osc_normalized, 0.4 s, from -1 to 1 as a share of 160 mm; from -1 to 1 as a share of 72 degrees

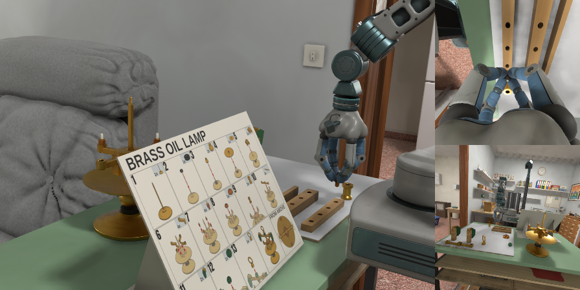R 296 -145 95, 1 0 -100, 72 -69 1, 10, tips 0 -15 157, 15 0 157, 0 15 157, -15 0 157. Base. Camera -136 1074 498, 52 -81 -26, -84 -55 4

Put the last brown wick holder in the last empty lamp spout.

[0.056, 0.189, 0.544, -0.001, 0.003, 0.119, 1.00, 0.000, 0.000, 0.000, 0.000, 0.000, 0.000, 0.000, 0.000, 0.000, 0.000, 0.000, 0.000, 0.000, 0.000, 0.000]
